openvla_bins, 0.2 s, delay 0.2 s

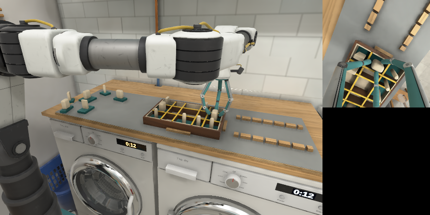R 224 17 794, 0 91 41, -40 38 -83, 36, tips 0 -25 200, 21 12 199, -21 12 199. Base. Camera 427, -2 -90 -43

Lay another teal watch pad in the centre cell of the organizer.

101 109 133 128 128 128 62 128 128 128 128 128 128 127 129 128 128 128 128
